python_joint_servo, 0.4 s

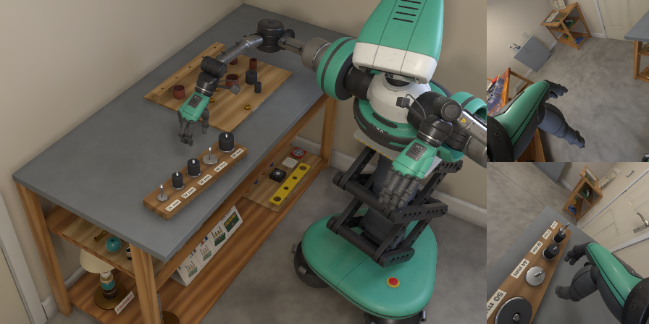R joints -24 87 49 111 83 -62 12, 527 -412 123, 1 -1 -100, 99 14 1, 56, tips 15 11 125, 24 82 125, 6 82 125, -10 41 65, -21 39 59. L joints 129 75 -69 125 91 -98 50, 441 250 308, 0 0 -100, -100 0 0, 96, tips 15 12 123, 21 -106 124, 4 -106 125, -13 -107 122, -28 -104 102. Torso joints 133. Base. Camera 1440 750 1337, -52 -54 -67, -73 69 1
right.servo_j([-0.423, 1.511, 0.852, 1.931, 1.450, -1.085, 0.202])
right.gripper.move(0.056)
right.move_thumb(0.015, 0.011, 0.125)
right.move_index(0.024, 0.082, 0.125)
right.move_middle(0.006, 0.082, 0.125)
right.move_ring(-0.010, 0.041, 0.065)
right.move_little(-0.021, 0.039, 0.059)
left.servo_j([2.248, 1.301, -1.199, 2.187, 1.595, -1.716, 0.877])
left.gripper.move(0.096)
left.move_thumb(0.015, 0.012, 0.123)
left.move_index(0.021, -0.106, 0.124)
left.move_middle(0.004, -0.106, 0.125)
left.move_ring(-0.013, -0.107, 0.122)
left.move_little(-0.028, -0.104, 0.102)
torso.move(0.133)
base.move(0.000, 0.000, 0.000)

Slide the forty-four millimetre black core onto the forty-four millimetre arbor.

right.servo_j([-0.425, 1.109, 1.053, 2.062, 1.475, -1.342, -0.144])
right.move_index(0.024, 0.083, 0.125)
right.move_ring(-0.010, 0.040, 0.066)
right.move_little(-0.021, 0.040, 0.059)
left.servo_j([2.250, 1.300, -1.198, 2.187, 1.595, -1.718, 0.877])
